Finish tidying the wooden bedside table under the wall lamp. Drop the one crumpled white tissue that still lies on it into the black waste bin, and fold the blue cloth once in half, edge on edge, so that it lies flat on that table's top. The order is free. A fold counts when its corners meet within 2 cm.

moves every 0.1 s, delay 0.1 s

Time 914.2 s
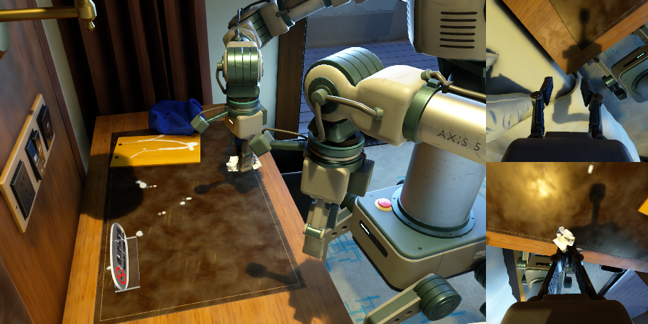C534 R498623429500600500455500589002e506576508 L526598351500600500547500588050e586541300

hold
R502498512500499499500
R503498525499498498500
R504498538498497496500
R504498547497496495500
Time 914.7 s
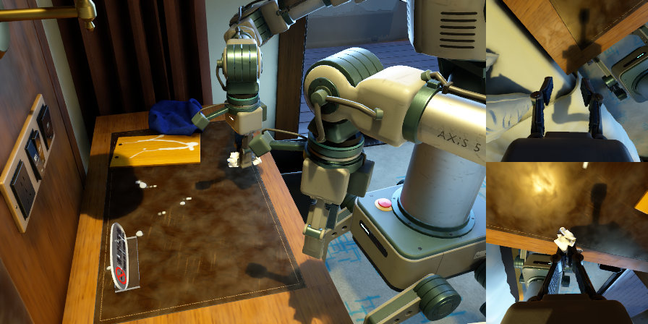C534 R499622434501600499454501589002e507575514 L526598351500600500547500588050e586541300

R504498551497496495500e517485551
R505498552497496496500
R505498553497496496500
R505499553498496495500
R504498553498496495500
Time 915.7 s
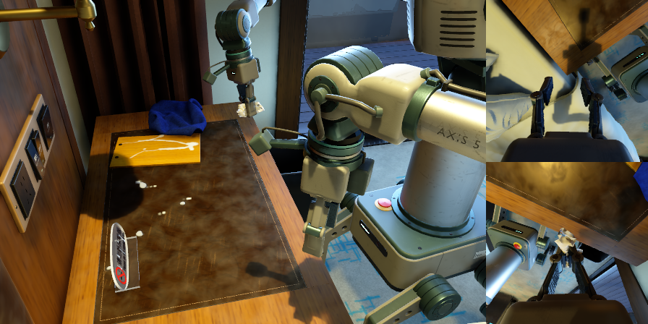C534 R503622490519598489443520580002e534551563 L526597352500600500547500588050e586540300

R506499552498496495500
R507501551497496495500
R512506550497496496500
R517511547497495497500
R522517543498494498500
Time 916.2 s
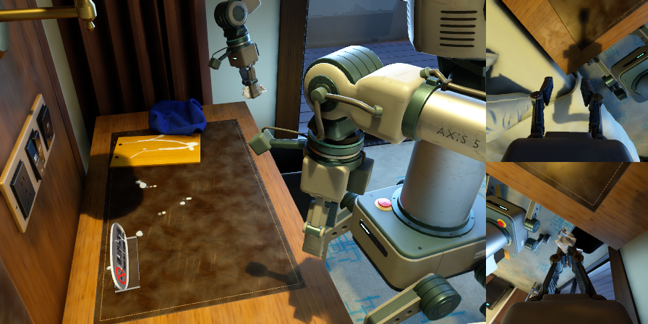C534 R506622516527595486439528574002e548535572 L526597352500600500547500588050e586540300

R526522538498494500500
R529527532498493501500
R531530527499493501500
R531534523499494502500
R529537520499494502500
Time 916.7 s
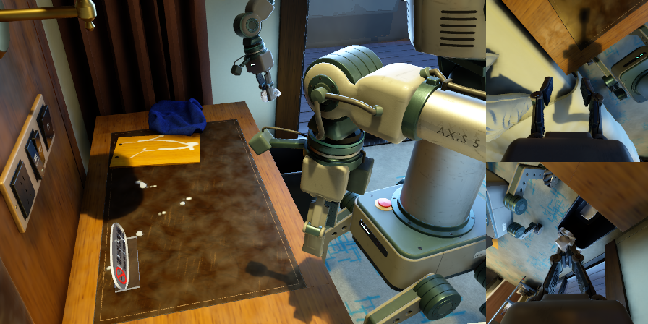C534 R521637539530594485431532565002e554528573 L526597352500600500547500588050e586540300

R524541516500495503500
R520544511501496505500
R516547506502497507500
R512548503503497508500
R510549501503497507500
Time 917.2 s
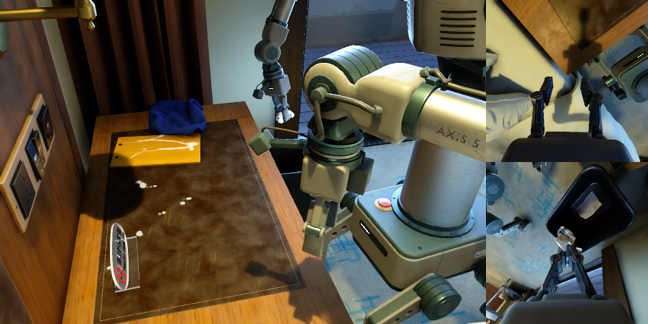C534 R533662546525596487424528558002e551538573 L526597352500600500547500588050e586540300

R509548500503497507500
R509546500503498507500e492537489
R508542500502498507500
R505531500502498506500
R505519501502499503540
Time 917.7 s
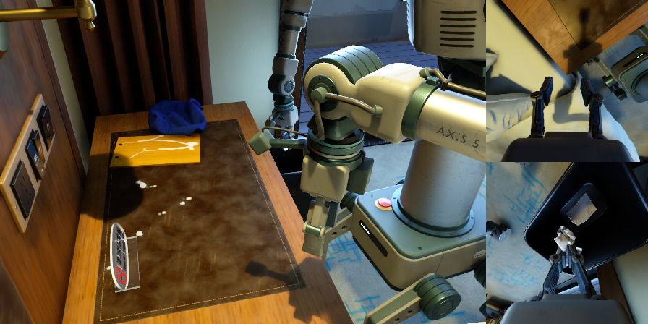C534 R538689547514599492418516555002e547558568 L525597352500600500547500588050e586541300

R502508501501500502540
R500501500500500501540
R500498500500500500540
R500498500500500500540
R501498499500500500530
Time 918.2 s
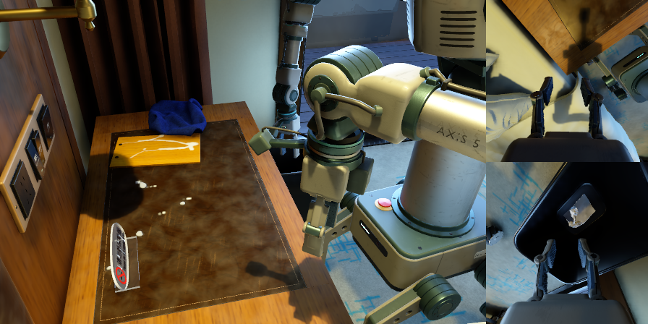C534 R539694547511599493417513555051e547563566 L526597352500600500547500588050e586540300

R501498499
hold
hold
hold
hold
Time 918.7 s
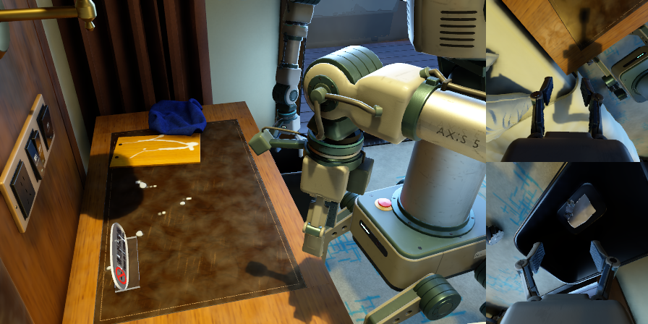C534 R540694547511599493417513555081e547563566 L526597352500600500547500588050e586541300

hold
R500498499
hold
hold
hold
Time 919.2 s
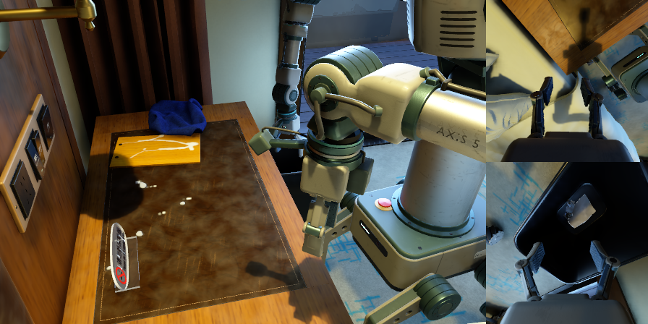C534 R539694547511599493417513555081e547563566 L526597352500600500547500588050e586541300

R499486499499497500500
R497472498498494499500
R495459498497492497500
R494451498496490496500
R493446498495488496500
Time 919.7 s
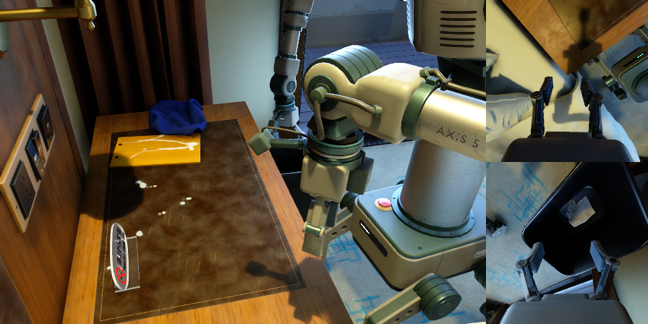C534 R538686547513599492414515549081e548554569 L525597352500600500547500588050e586541300

R494445498495488496500
R493444497495488496500
R492444496494488495500
R489446494494488495500
R484448490494487496469
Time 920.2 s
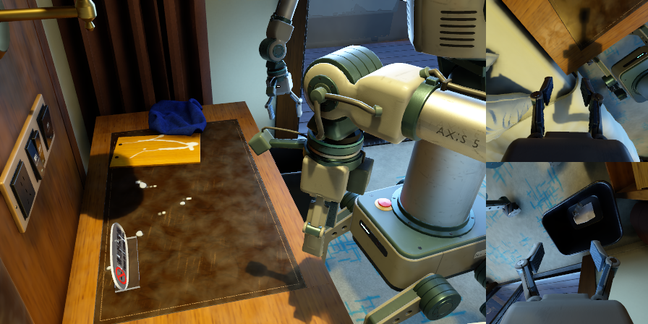C534 R534658546521597488407524528081e554532574 L526597352500600500547500588050e586541300

R478452485495486499500
R472456481496486502500e506495501
R468462477497486504500
R464468473497486505500
R462473470497486505500
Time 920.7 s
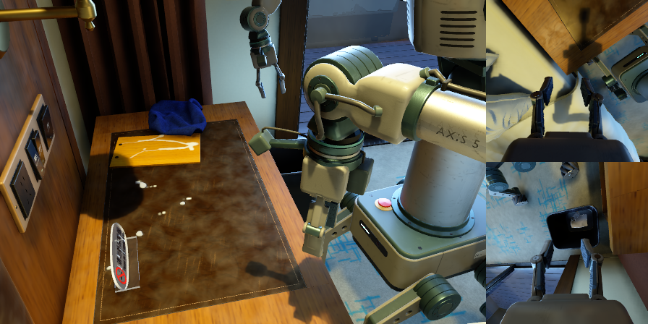C534 R522632539526596487404526502050e558524574 L526598352500600500547500588050e586541300

R461477468497487505500
R460483466498487506500
R460488464500487507500
R460492463502487508500
R461496462503488508500
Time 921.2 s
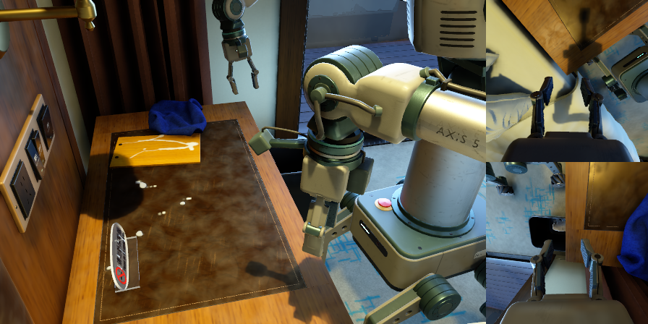C534 R498620520518598489405515474050e547536571 L526597352500600500547500588050e586541300

R461500462503488508500
R461501462503488509500e463532471
R464502463503489508500e465526469
R467502466503490508500
R475501474503492506500
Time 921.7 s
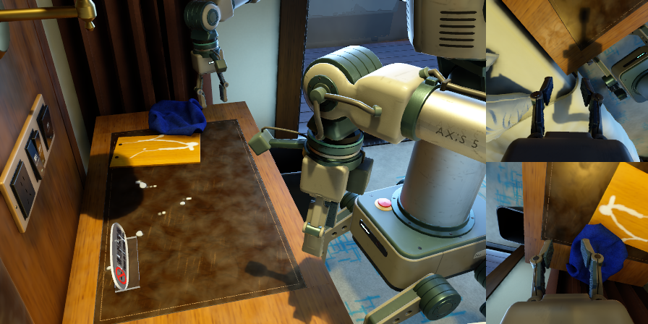C534 R477620499506600497411504454050e529554558 L525597352500600500547500588050e586540300

R484500483502494504500
R493499492
hold
R500499500500500501500
hold
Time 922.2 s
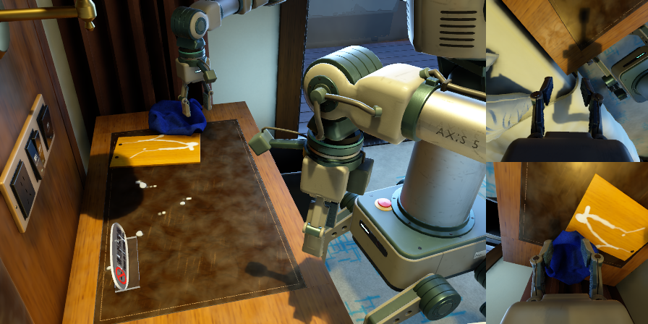C534 R469621491501600501416501446050e522558551 L525598352500600500547500588050e586540300

R500500501
R497509504
R493520507
R493528506499500501500
R495529503
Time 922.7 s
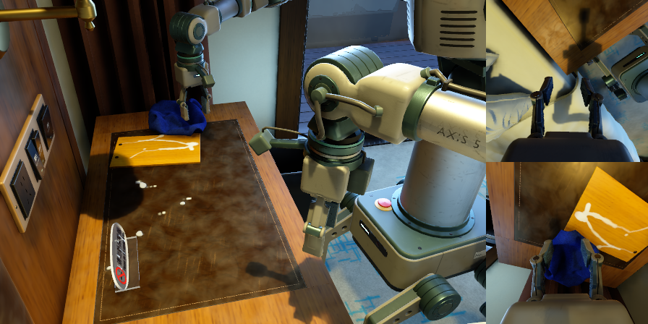C534 R467624492500600501416500446050e522560550 L526597352500600500547500588050e586540300

R498526502
R500519500500500501460
R501510499500500501490
R501501499500500500490
R502499499500500500490
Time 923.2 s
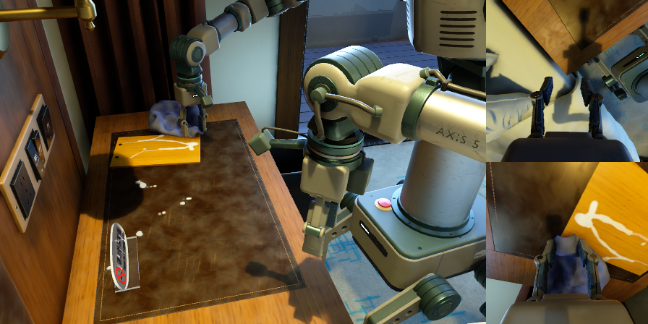C534 R465639494499600500416499446038e522565548 L526597352500600500547500588050e586540300

R502499499500500500490
R502499499500500500490
R502499499500500500490
R502499499500500500490
R502499498500501500490
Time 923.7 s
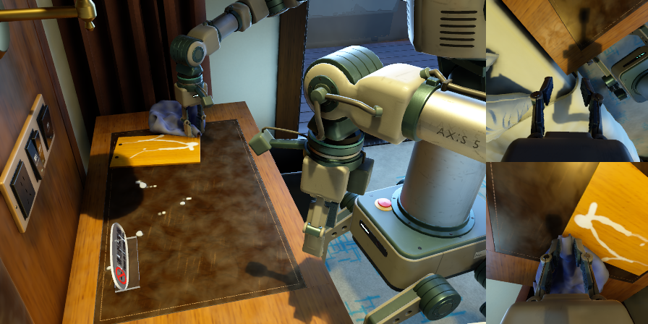C534 R465638493499600500416499446025e522565548 L526598352500600500547500588050e586540300

R503494495500502500491
R505487491500503500495
R506481488500504500500
R507479486500505500500
R506483488501504500500
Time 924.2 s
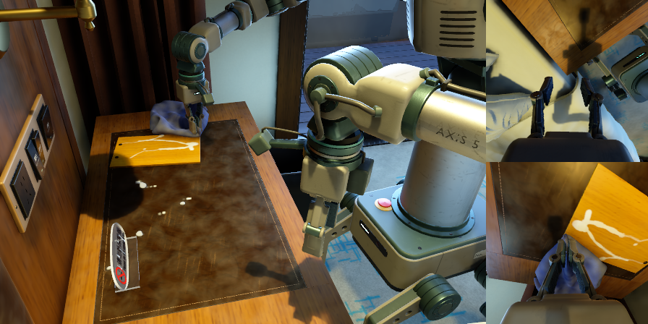C534 R467634490499600500414499450004e522564548 L526597352500600500547500588050e586540300

R505489492501503499500
R503494496
hold
hold
R500498500
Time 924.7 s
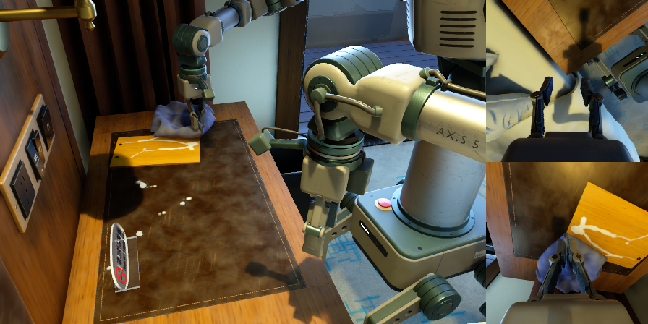C534 R469629486500600500411500454004e520564547 L526597352500600500547500588050e586540300

R501498498
R504497488499501500500
R508497477498501500500
R511497465498502500500e489508483
R514497456497503499500
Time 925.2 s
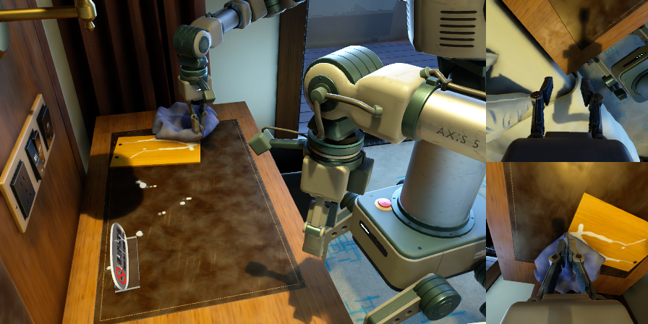C534 R470629481500600499411499454004e519565544 L526597352500600500547500588050e586540300

R516497451497503499500
R516497450497503499500
R516497449496503499500
R516497449496503499500
R516497449497503500500
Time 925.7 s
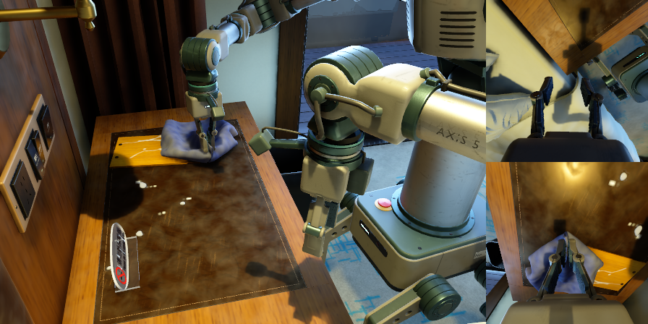C534 R477628457501600494409499459004e513572530 L526597352500600500547500588050e586540300

R516497449497503500500
R515497449496504499500
R512498450496504499500e493508460
R508500449495504500500e494506459
R503501448494505501500
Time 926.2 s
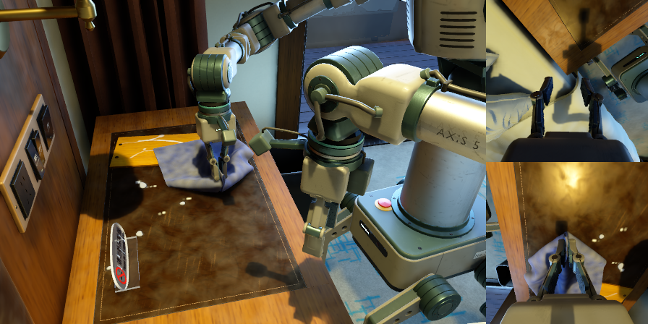C534 R485628429503599488406498465004e508579510 L526598352500600500547500588050e586540300

R500503448493505501500
R497504448493506501500
R495505448493506501500
R494504449493506502500
R494504452493506502500
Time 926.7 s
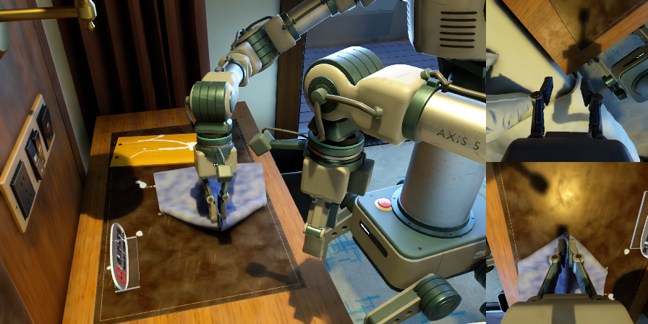C534 R485631397500597476403494476004e508582486 L526598352500600500547500588050e586540300

R495503456494505502500
R496502467495504502500
R497501479496503501500
R498500491
hold
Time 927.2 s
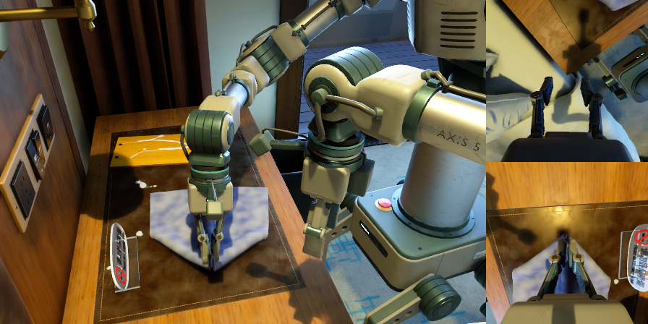C534 R483633377497595469402491484004e511582469 L526598351500600500547500588050e586540300

hold
hold
hold
hold
R500498502
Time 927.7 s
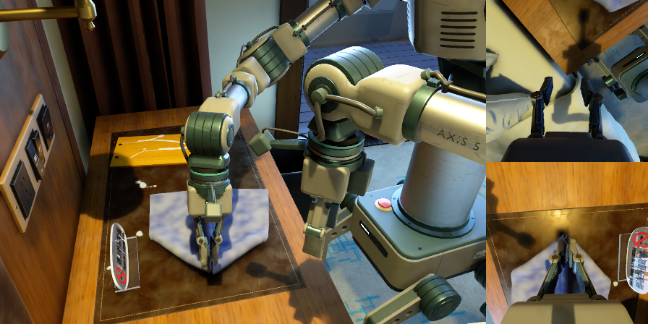C534 R483633375496594467402491485004e511582469 L526598352500600500547500588050e586540300

R500498503
hold
hold
hold
hold
